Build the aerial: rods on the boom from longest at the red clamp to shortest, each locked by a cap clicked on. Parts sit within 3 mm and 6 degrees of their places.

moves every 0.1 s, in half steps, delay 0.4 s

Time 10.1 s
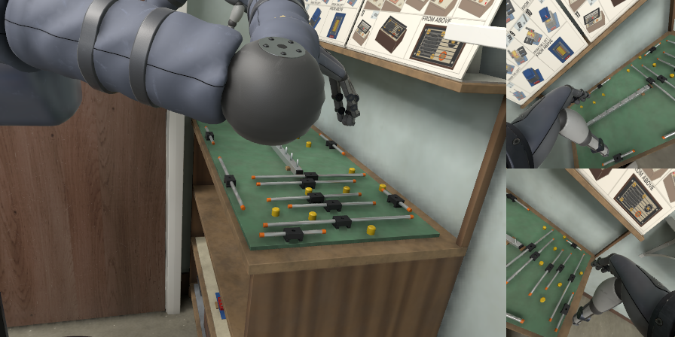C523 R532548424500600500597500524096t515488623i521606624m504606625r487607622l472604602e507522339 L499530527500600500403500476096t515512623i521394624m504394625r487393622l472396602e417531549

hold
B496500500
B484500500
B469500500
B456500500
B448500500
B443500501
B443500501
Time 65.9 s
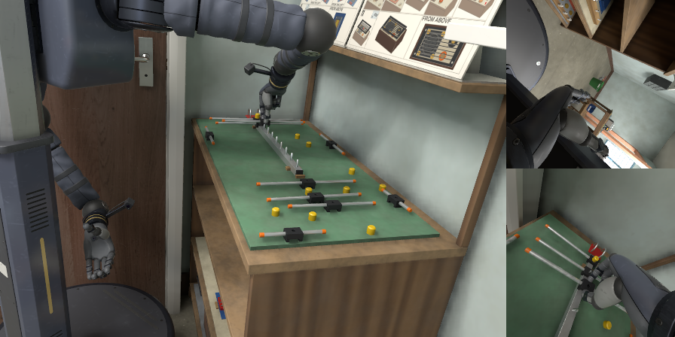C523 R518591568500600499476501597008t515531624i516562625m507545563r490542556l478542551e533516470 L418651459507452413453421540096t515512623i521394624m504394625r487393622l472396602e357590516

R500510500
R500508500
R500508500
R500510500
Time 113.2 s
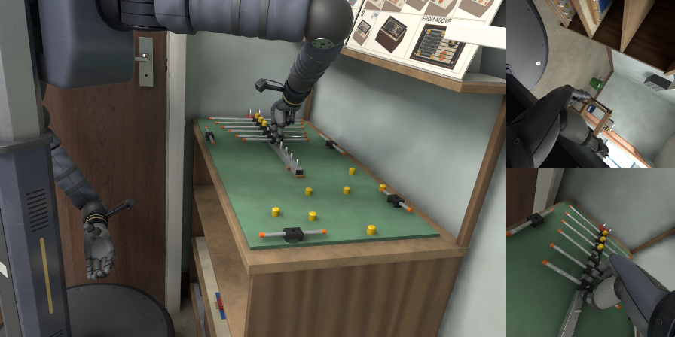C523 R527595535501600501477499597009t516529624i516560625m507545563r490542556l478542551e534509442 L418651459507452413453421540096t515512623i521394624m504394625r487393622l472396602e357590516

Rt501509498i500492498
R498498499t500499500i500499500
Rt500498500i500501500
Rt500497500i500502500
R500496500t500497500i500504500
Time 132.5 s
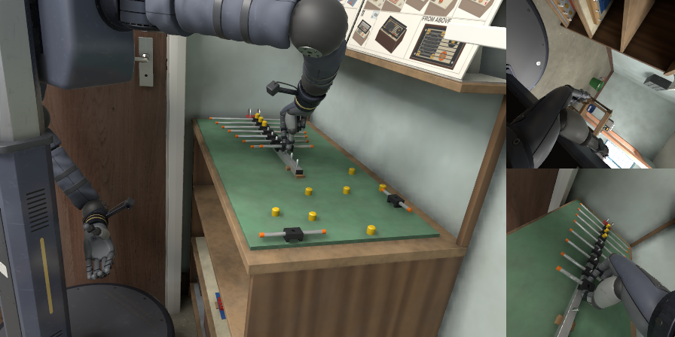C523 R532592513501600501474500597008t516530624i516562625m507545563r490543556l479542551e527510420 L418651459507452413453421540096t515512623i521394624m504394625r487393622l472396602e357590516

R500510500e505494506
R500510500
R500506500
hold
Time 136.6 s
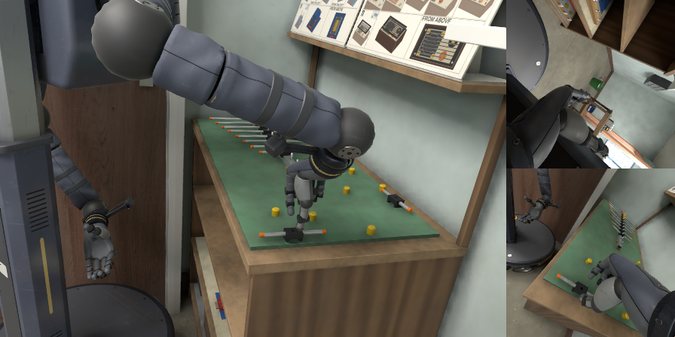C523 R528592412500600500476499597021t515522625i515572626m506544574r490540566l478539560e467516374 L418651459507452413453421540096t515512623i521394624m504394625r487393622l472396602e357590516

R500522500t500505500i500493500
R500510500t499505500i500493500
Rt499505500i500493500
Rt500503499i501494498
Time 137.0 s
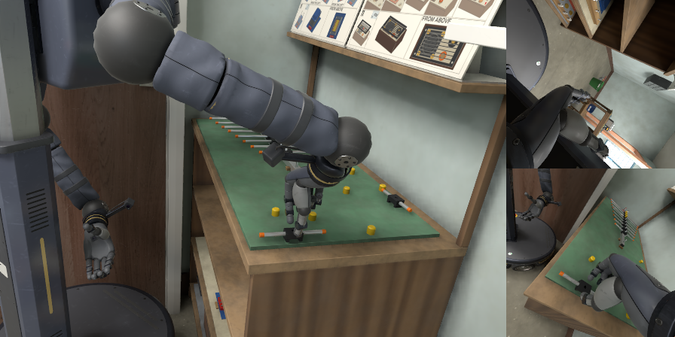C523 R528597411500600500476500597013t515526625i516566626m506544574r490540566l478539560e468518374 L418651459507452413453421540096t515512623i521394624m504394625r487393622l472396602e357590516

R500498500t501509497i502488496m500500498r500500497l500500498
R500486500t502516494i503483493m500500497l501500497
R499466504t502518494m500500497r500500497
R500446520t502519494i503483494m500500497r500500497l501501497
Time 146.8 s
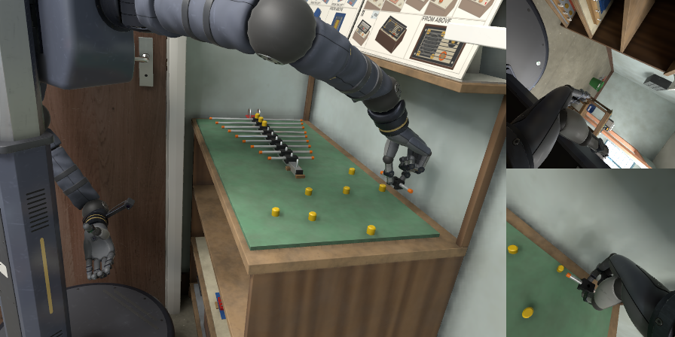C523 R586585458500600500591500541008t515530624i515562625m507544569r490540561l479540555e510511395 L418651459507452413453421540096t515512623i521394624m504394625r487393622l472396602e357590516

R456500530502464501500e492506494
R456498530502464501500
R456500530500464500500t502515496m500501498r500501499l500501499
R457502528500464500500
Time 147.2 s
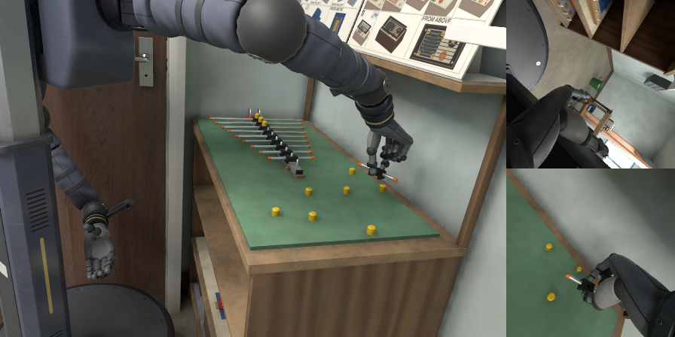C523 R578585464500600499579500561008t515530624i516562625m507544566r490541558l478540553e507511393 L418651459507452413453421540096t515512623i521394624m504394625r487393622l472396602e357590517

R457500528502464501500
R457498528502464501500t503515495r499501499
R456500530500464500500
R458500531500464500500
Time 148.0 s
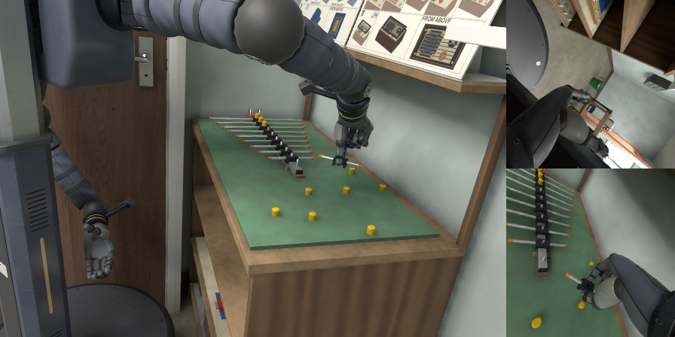C523 R558585477500600500533500595008t516531624i516562625m507545563r489542556l478542551e507511393 L418651459507452413453421540096t515512623i521394624m504394625r487393622l472396602e357590516

R457500528500466503500
R457500528500466500500
R457502528500464500500
R461506526500468500500
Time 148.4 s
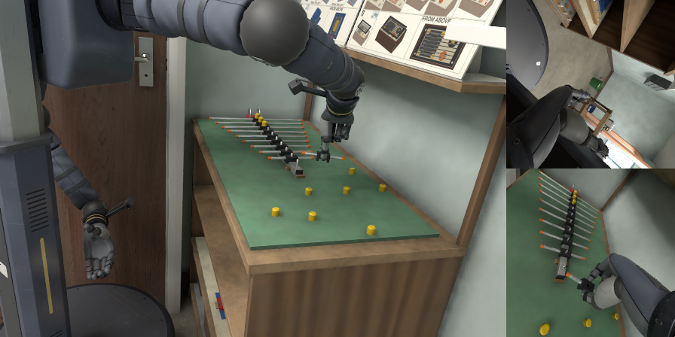C523 R548585484500600500506500600008t516531624i516562625m507545563r489542556l478542551e510512395 L418651459507452412453421540096t515512623i521394624m504394625r487393622l472396602e357590516

R466512523500472500500
R479518515502482501500
R491520506
R497512500499498502500
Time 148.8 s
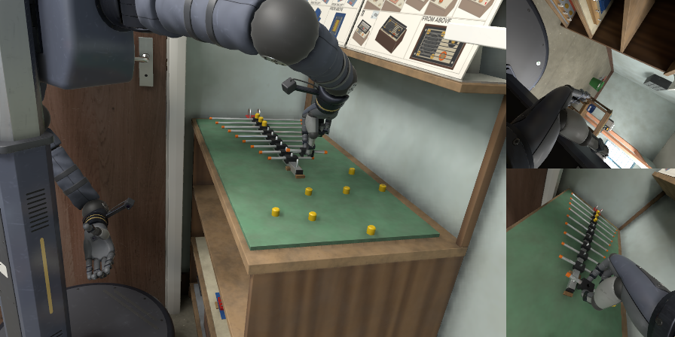C523 R541586489500600500484500599008t516531624i516562625m507545563r489542556l478542551e514511399 L418651459507452413453421540096t515512623i521394624m504394625r487393622l472396602e357590516

hold
hold
R500500500501502498500
R501502498504502498500
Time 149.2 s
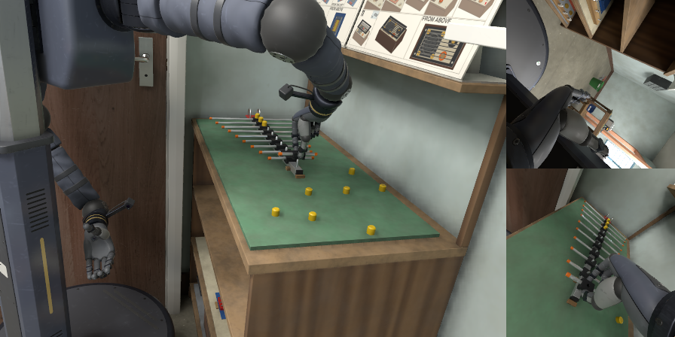C523 R538589491499600500475500597008t516531624i516562625m507545563r489542556l478542551e516511402 L418651459507452413453421540096t515512623i521394624m504394625r487393622l472396602e357590516

R501504498506504499500
R503508500
R500510500
R499508502
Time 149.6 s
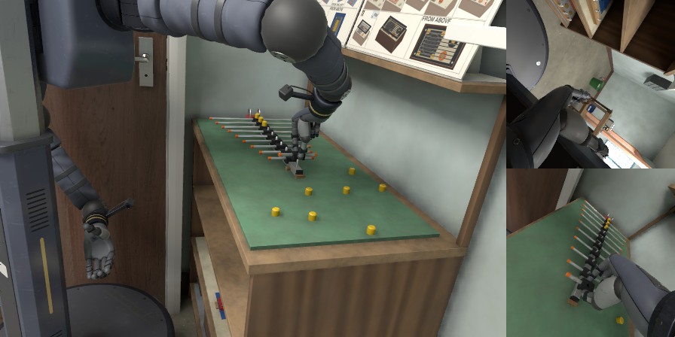C523 R538590491500600502476498597008t516531624i516562625m507545563r489542556l478542551e516511402 L418651459507452413453421540096t515512623i521394624m504394625r487393622l472396602e357590516

R499508502
R500510500
R500510500
R500510500
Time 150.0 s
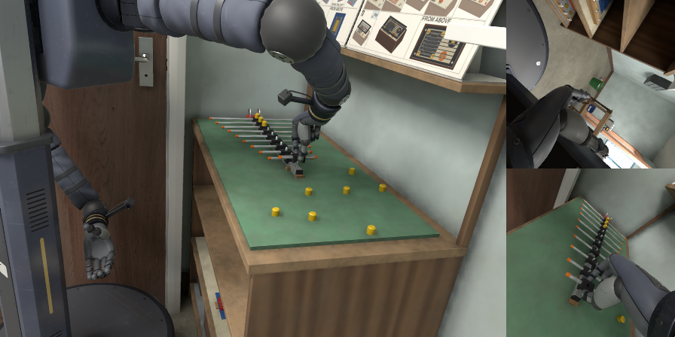C523 R538592491500600503477497597008t516531624i516562625m507545563r489542556l478542551e516511402 L418651459507452413453421540096t515512623i521394624m504394625r487393622l472396602e357590516

R500510500
R500508500
R500508500
R500510500
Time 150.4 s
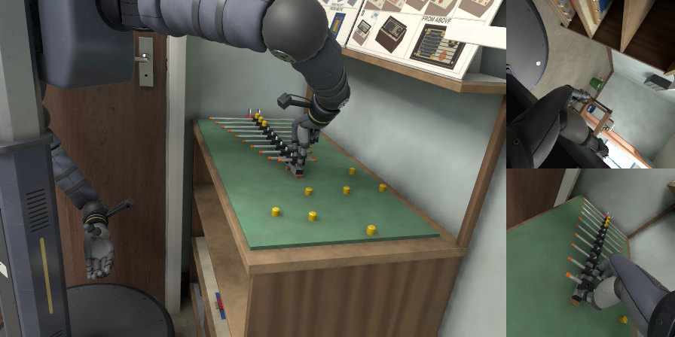C523 R538594491500600503477497597008t516531624i516562625m507545563r489542556l478542551e517511403 L418651459507452413453421540096t515512623i521394624m504394625r487393622l472396602e357590516

R500508500
R500504500
hold
hold
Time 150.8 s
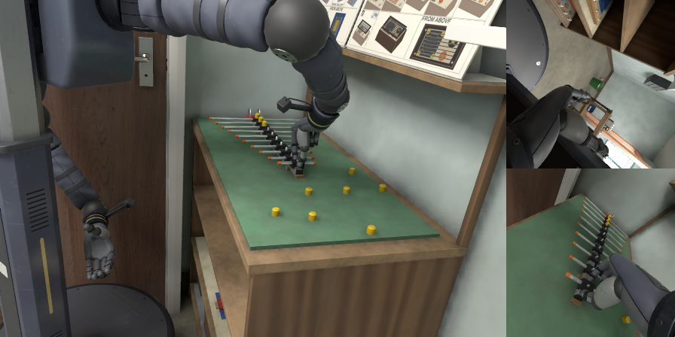C523 R538596491500600503477497597008t516531624i516562625m507545563r489542556l478542551e518511404 L418651459507452413453421540096t515512623i521394624m504394625r487393622l472396602e357590516

Rt501507498i501492497
R500500500t500499500i500499500
Rt500498500i500501500
R498498499t500497500i500502500
R498494499t500497500i500504500
R499488502t500497500i500504500
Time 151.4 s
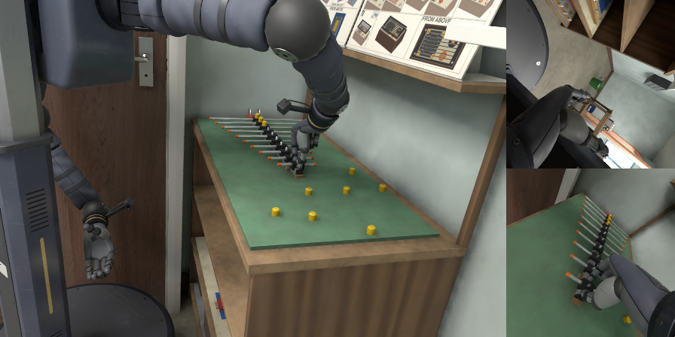C523 R538596491500600503477498597010t516529624i516563626m507545563r489542556l478542551e518511404 L418651459507452413453421540096t515512623i521394624m504394625r487393622l472396602e357590516

R500478503t500498500i500504500m500499502r500499502l500499501
R502466497i499502500m500499506r500499504l501498503
R510458475t499499501l501498506
R520458452500502500500m499500506r500499506l500500504
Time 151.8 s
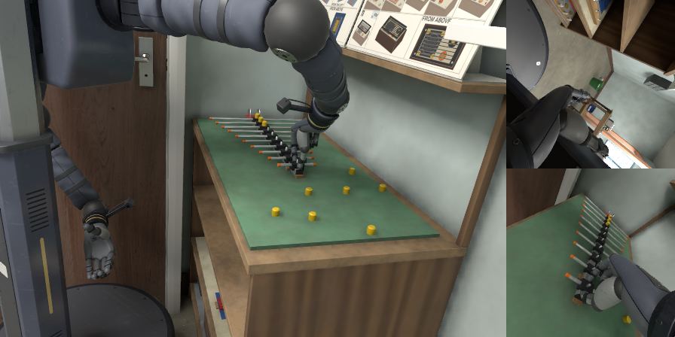C523 R538595491500600503477497597015t516526624i516567626m507545563r489542556l478542551e517511403 L418651459507452413453421540096t515512623i521394624m504394625r487393622l472396602e357590516

R529472432500504500500m499500506l500500503
R537488418498506499500m500500502r500499505
R540498413497506500500m500500502r500500502l501500502
R540500410499506502500m500500502r500500502
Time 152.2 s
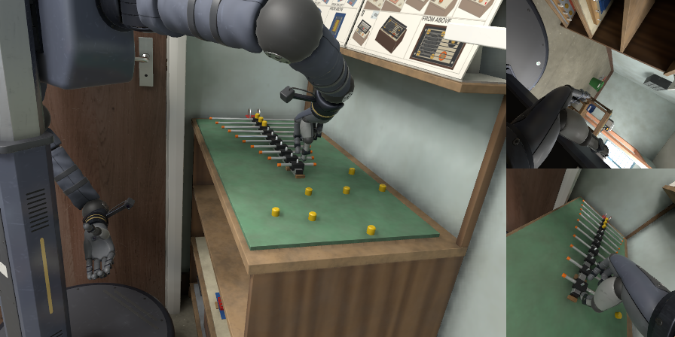C523 R541586484500600503478497598017t515525625i515569626m506544570r490541562l478540557e512511398 L418651459507452413453421540096t515512623i521394624m504394625r487393622l472396602e357590516

R539500412499506502500
R539500412498506499500l500499501
R540500413498506499500
R540500413499506502500
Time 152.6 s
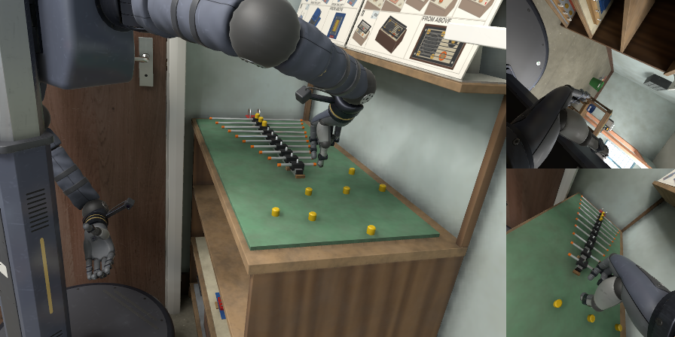C523 R548585467500600502482498598017t515525625i515569626m506544573r490540565l478540558e504512390 L418651459507452413453421540096t515512623i521394624m504394625r487393622l472396602e357590516

R542500412499506502500e487512493
R539500412497506500500l501500500
R539502412497506500500
R538506414497506500500
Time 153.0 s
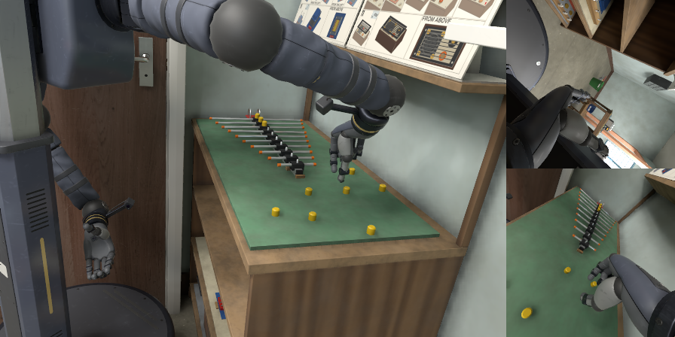C523 R557585448500600502487498599017t515525625i515569626m506544574r490540566l478539559e499513387 L418651459507452413453421540096t515512623i521394624m504394625r487393622l472396602e357590516

R532520432
R521536454498502499500
R512534477
R503526492
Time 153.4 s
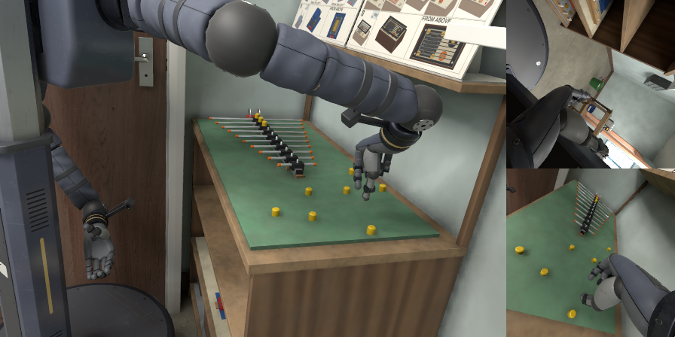C523 R566586427500600501492499600017t515525625i515569626m506544574r490540566l479539559e499515387 L418651459507452413453421540096t515512623i521394624m504394625r487393622l472396602e358590516

hold
hold
R500500500
hold
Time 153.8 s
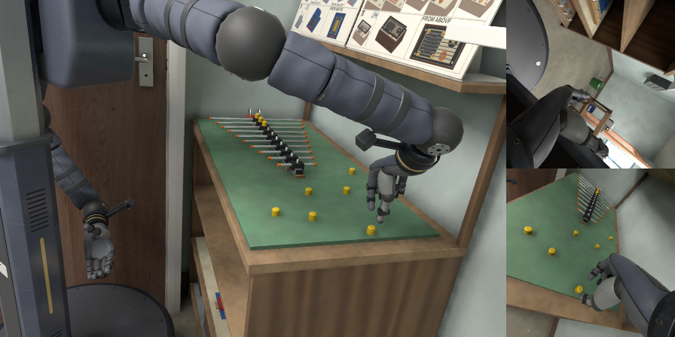C523 R568592422500600500492500600017t515525625i515569626m506544574r490540566l479539559e502517389 L418651459507452413453421540096t515512623i521394624m504394625r487393622l472396602e358590516

R500504500t500506500i500495500
R498518499i500494500
R497534498500502500500t500506500i500494500
R498532499t500506500i500494500
R498522499t500506500i500494500
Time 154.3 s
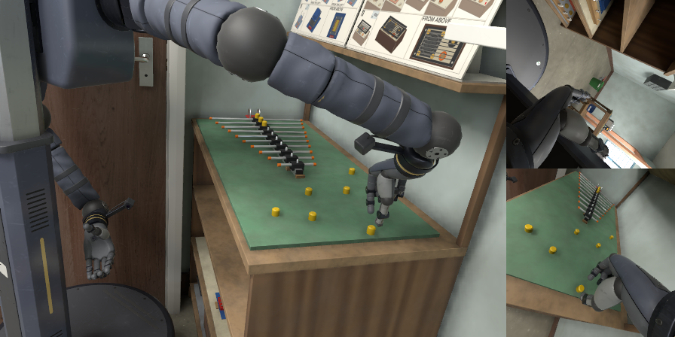C523 R568593422500600500492500600015t515526625i515568626m506544574r490540566l479539559e502517389 L418651459507452413453421540096t515512623i521394624m504394625r487393622l472396602e358590516

R498512499t500506500i501494500
Rt500503499i501496499
Rt500508497i501492497m500500498r500500498l500500499
R500498500t501512495i502488495m500500497r500500497l500500497
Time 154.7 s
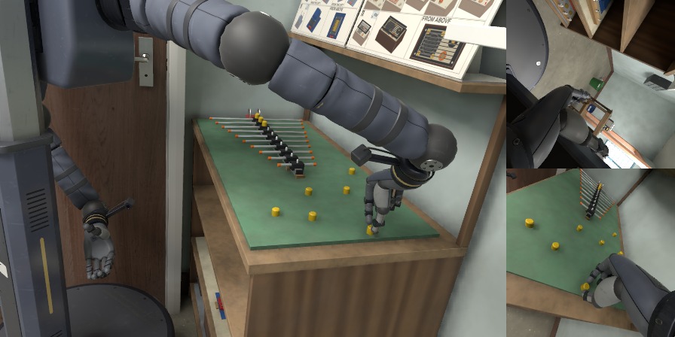C523 R568599422500600500493500600004t515533625i515561626m506544574r490540566l479539559e503518390 L418651459507452413453421540096t515512623i521394624m504394625r487393622l472396602e358590516

R500484500t502513496m500500497l501500497
R499464504m500500497r500500497
R493442517m500500497r500500497l501501498
R486430537500502500500t501512496m500500497l500500498
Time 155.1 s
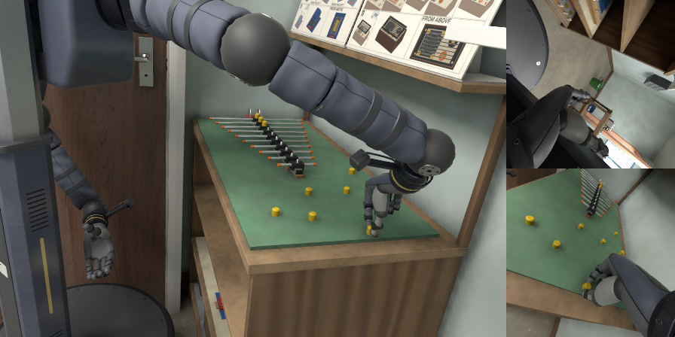C523 R568600422500600500493500600003t515533625i516560626m506544573r490540565l479539559e503519390 L418651459507452413453421540096t515512623i521394624m504394625r487393622l472396602e358590516

R476446564500506500500m500500497r500500497l500500498
R468472588500508500500m500500497l500500498
R465490600500508500500m500500497r500501497l500501498
R466498601502506501500
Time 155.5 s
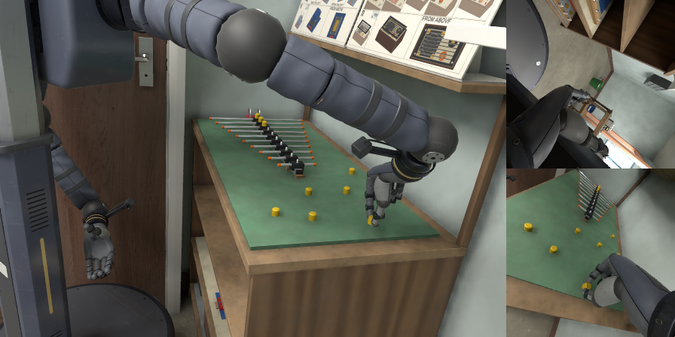C523 R567589426500600500493500600003t515534624i516560625m506544569r490540561l479540555e499515387 L418651459507452413453421540096t515512623i521394624m504394625r487393622l472396602e358590516

R465500600502506501500m500500497r500501498l500501498
R465500600500508500500
R463500602500508500500
R463500602502508501500m500501499r500501499l500501499e529496521
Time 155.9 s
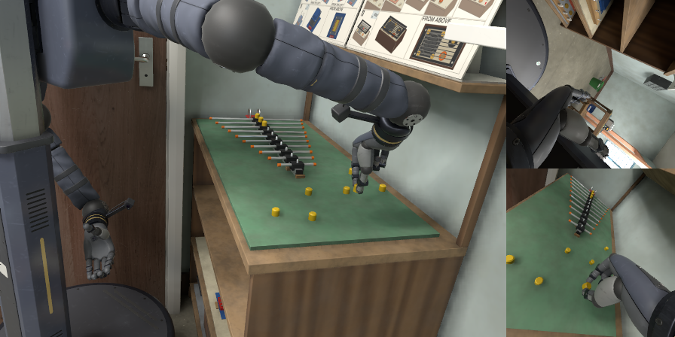C523 R560585443500600500499500600003t515534624i516560625m506544566r490540558l478540553e498513386 L418651459507452413453421540096t515512623i521394624m504394625r487393622l472396602e358590516

R465500600502508501500
R464500597500508500500
R463500599500508500500t502512496r499502499
R463500602501508498500
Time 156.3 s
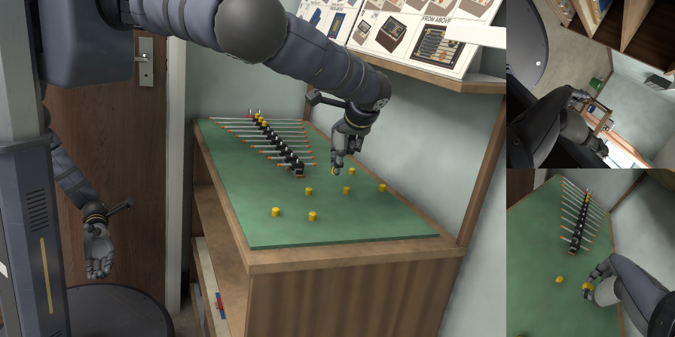C523 R553585465500600500504500600003t515534624i516560625m506544563r490541557l478541551e503510390 L418651459507452413453421540096t515512623i521394624m504394625r487393622l472396602e357590516

R465498600501508498500
R465498600502508501500
R465500600502508501500
R465500600500508500500
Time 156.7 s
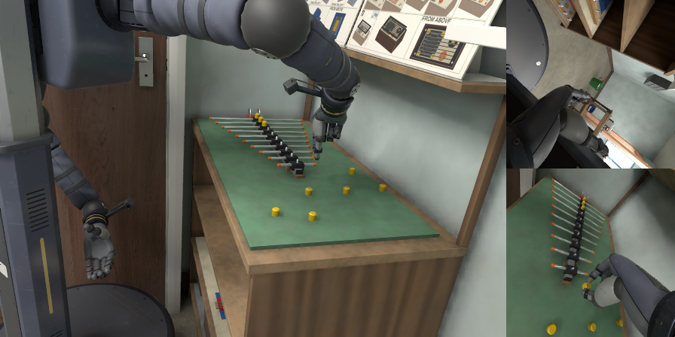C523 R545585487500600500510500600003t515534624i516560625m506545563r490543556l478542551e513509399 L418651459507452412453421540096t515512623i521394624m504394625r487393622l472396602e357590516

R465500600500508500500
R465498600500508500500e545502592
R465500600500508500500
R465498600500508500500
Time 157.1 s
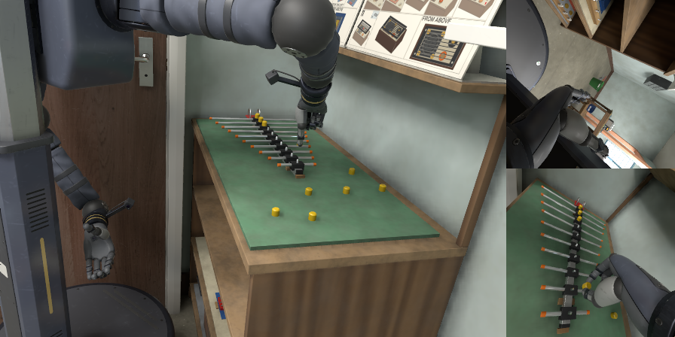C523 R537585512500600500516500599003t515534624i516560625m506545563r489543556l478542551e524510414 L418651459507452413453421540096t515512623i521394624m504394625r487393622l472396602e357590516

R463500599500508500500
R466500599501508498500
R469506591501508498500
R472510576502506501500
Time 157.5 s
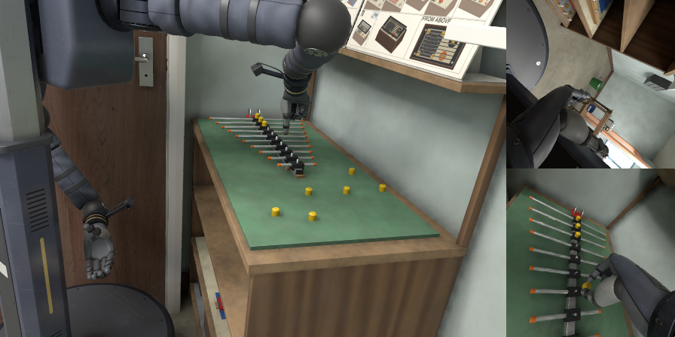C523 R530585531500600500520500598003t515534624i516560625m506545563r489543556l478542551e533511435 L418651459507452413453421540096t515512623i521394624m504394625r487393622l472396602e357590516

R480514548502504501500
R491516523e499504529
hold
hold
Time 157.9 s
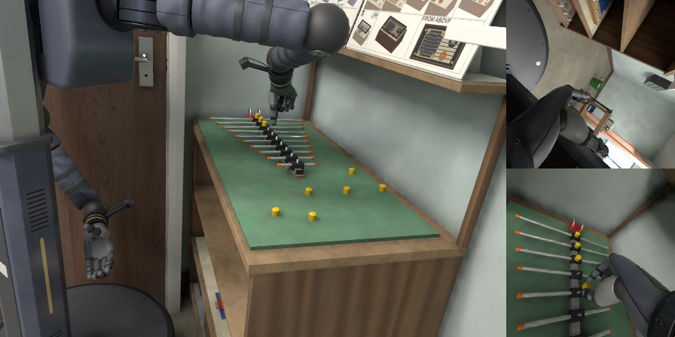C523 R523586552500600500526500597003t515534624i516560625m506545563r489543556l478542551e535515455 L418651459507452413453421540096t515512623i521394624m504394625r487393622l472396602e357590516

R501500498
hold
hold
hold
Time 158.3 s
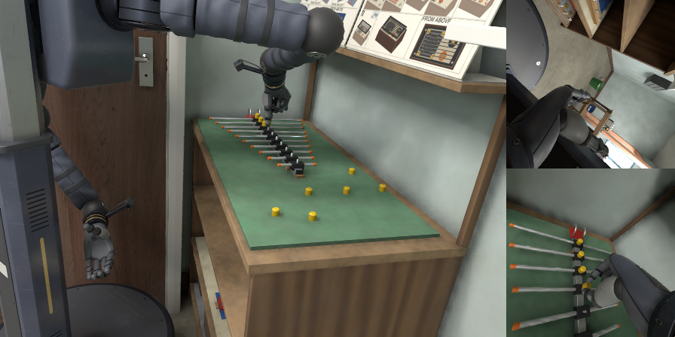C523 R521589557500600501527500596003t515534624i516560625m506545563r489543556l478542551e535515459 L418651459507452413453421540096t515512623i521394624m504394625r487393622l472396602e357590516

hold
hold
Rt502511497i501488496
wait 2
R500502497500500497500
R500504497502500494500
R498506499505500494500
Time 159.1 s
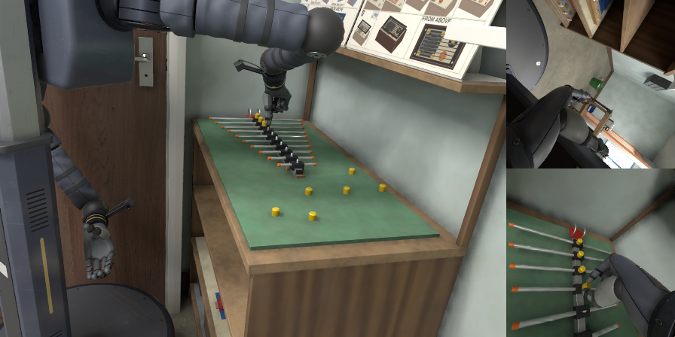C523 R521589557500600501527500596003t516534624i516560625m506545563r489543556l478542551e535515459 L418651459507452413453421540096t515512623i521394624m504394625r487393622l472396602e357590516

R498508499
R498508499
R500508500
R499508502
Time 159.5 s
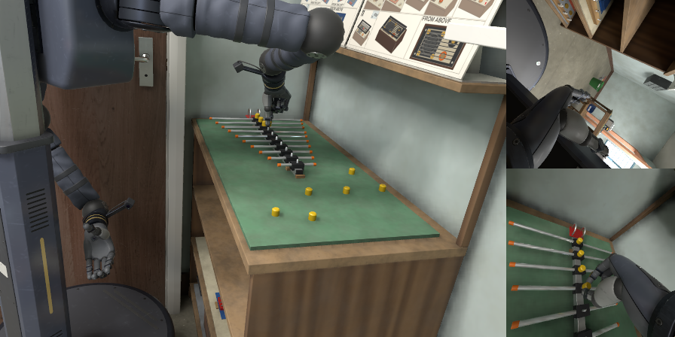C523 R521590556503600502527497596003t516534624i516560625m506545563r489543556l478542551e535516458 L418651459507452413453421540096t515512623i521394624m504394625r487393622l472396602e357590516

R500510500
R500508500
hold
hold
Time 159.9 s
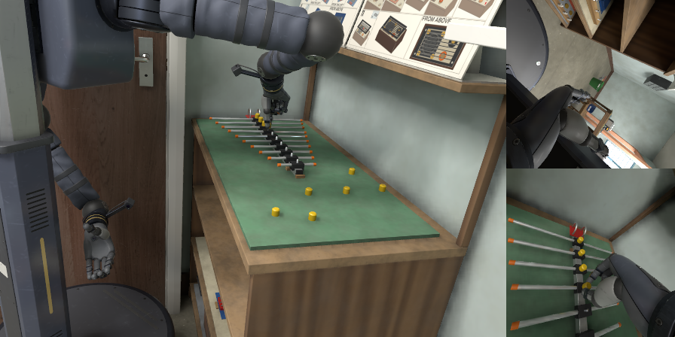C523 R521591556503600502527497596003t516534624i516560625m506545563r489543556l478542551e535517458 L418651459507452413453421540096t515512623i521394624m504394625r487393622l472396602e357590516

R500500500t500509497i501491497
R500498500t500503499i500497499
Rt500499500i500501500
Rt500498500i500502500
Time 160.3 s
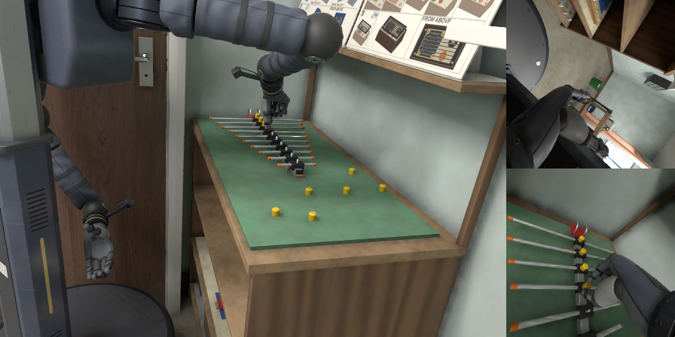C523 R521592556503600502527497596003t516534624i516560625m506545563r489543556l478542551e535518458 L418651459507452413453421540096t515512623i521394624m504394625r487393622l472396602e357590516

R500496500t500497500i499503500
R500490500t500496500i499504500
R498482499i500503500m500500501r500499501l500500501
R499478494m500499505r500498504l501498504
R497484483t499499500m500499504r500499503l501497504
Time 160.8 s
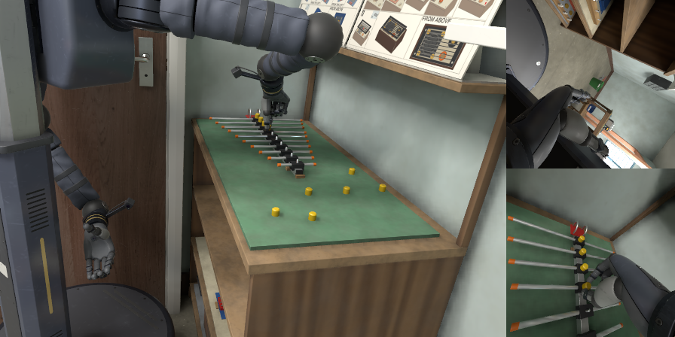C523 R521592556503600502527497596007t516532624i515562626m506545563r489543556l478542551e535517458 L418651459507452413453421540096t515512623i521394624m504394625r487393622l472396602e357590516

R495492472m500499507r500499506l500499503
R498498476l500500502
R499504487m500501504
R501514496m500500502r500500502l501500502
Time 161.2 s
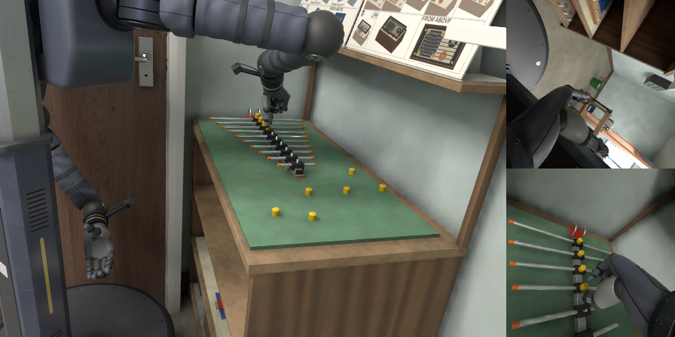C523 R521588555503600502527497596011t516529624i515566626m507544565r490542558l478541553e535516456 L418651459507452413453421540096t515512623i521394624m504394625r487393622l472396602e357590516

R498526499m500500502r500500502
R498538499m500500502l500500502
R498554496m500500502r500500502l500500502
R499554494i500504501r500499501
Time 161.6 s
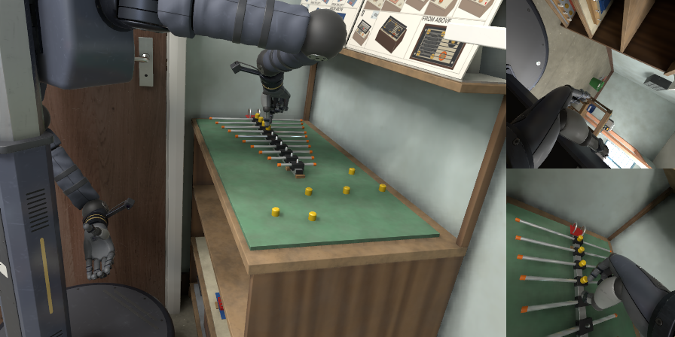C523 R520588551503600503527497596012t515528624i515566626m507544571r490541563l478540556e535516453 L418651459507452413453421540096t515512623i521394624m504394625r487393622l472396602e357590516

Ri499506502
Ri499507503
Ri499509504l501499501
R495546489t500496500i499514504
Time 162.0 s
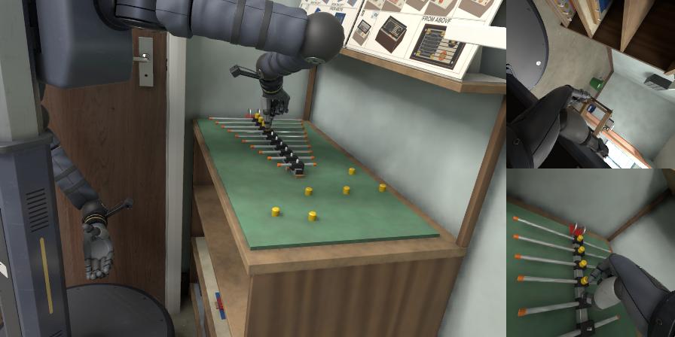C523 R521590552505600507527492596009t515528624i516561623m507544574r490541566l478540558e535518453 L417651458507452412453421539096t515512623i521394624m504394625r487393622l472396602e357590516

R495522489i499516504e501496506
R498496489i499517504e502484501
R504484491493502503500i499515503e502480494
R517476487496506502500i499511501
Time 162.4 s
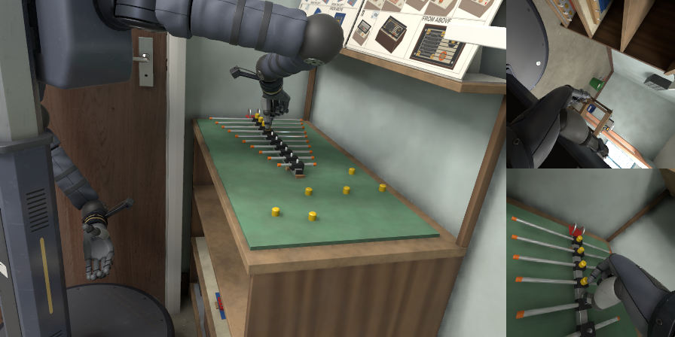C523 R521590553505600507527492596009t515528624i516561623m507544574r490540566l479539559e535518453 L417651458507452412453421539096t515512623i521394624m504394625r487393622l472396602e357590516

R536478464497514500500i500496499
R559486442497522500500i500491498
R573496429499526502500
R577500427499526502500i500496499
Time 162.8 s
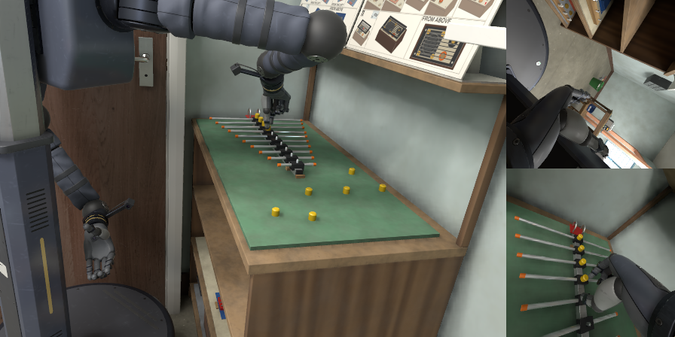C523 R522587550503600503529496596022t515524624i515579627m507544574r490540566l479539559e535515451 L418651459507452413453421540096t515512623i521394624m504394625r487393622l472396602e357590516

R577500427499526502500i500498500
R577500427499528502500
R577500427500528500500
R577500427500528500500
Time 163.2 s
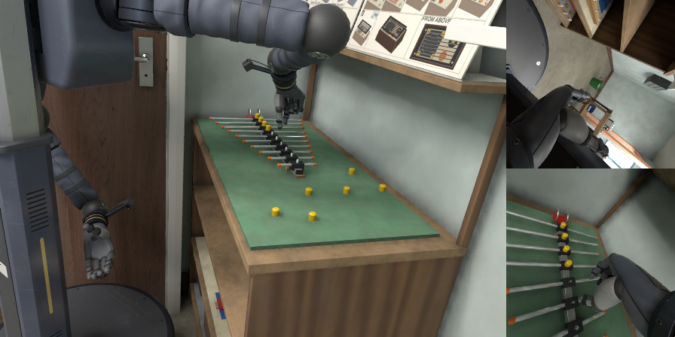C523 R534585537502600502544498590018t515524624i515571625m507544574r490540566l479539559e533513436 L418651458507452413453421540096t515512623i521394624m504394625r487393622l472396602e357590516

R577500427499528502500
R577500427499528502500
R577502427499528502500
R575504431500526500500
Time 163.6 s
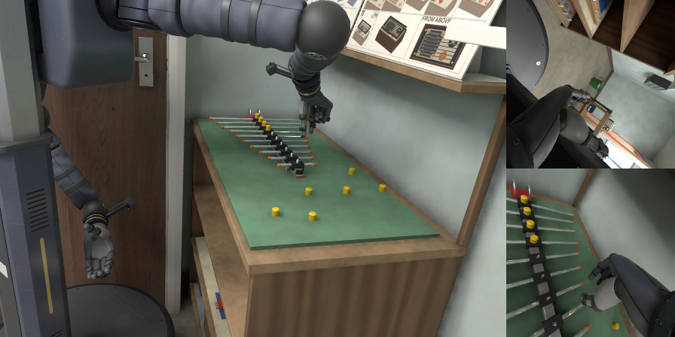C523 R551585521502600501561498579017t515524624i515569626m507544574r490540566l479539559e529512424 L418651459507452413453421540096t515512623i521394624m504394625r487393622l472396602e357590516

R561520443500522500500
R543534457500516500500
R524536478500508500500
R507528493
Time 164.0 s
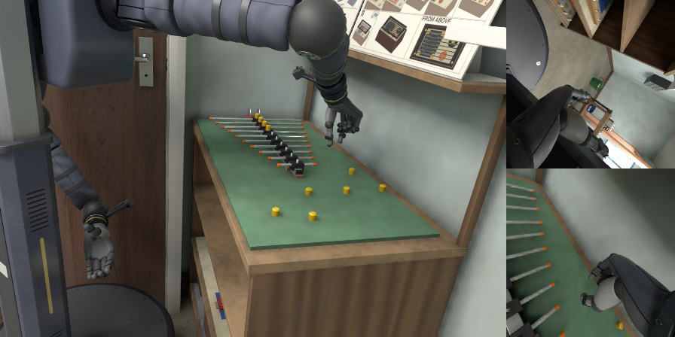C523 R568585505500600500576500564017t515524624i515569626m507544574r490540566l479539559e525511416 L418651459507452413453421540096t515512623i521394624m504394625r487393622l472396602e357590516

R499514502
hold
hold
R500500500
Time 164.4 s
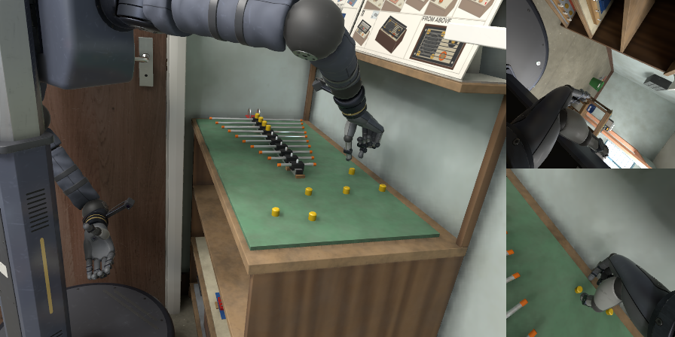C523 R576592498500600501582500557017t515524624i515569626m507544574r490540566l479539559e525511416 L418651459507452413453421540096t515512623i521394624m504394625r487393622l472396602e357590516

R500502500t500504500i500495500
R499518502500502500500t500505500i500494500
R499534502t500505500i500494500
R499532502497502500500t500505500i501494500
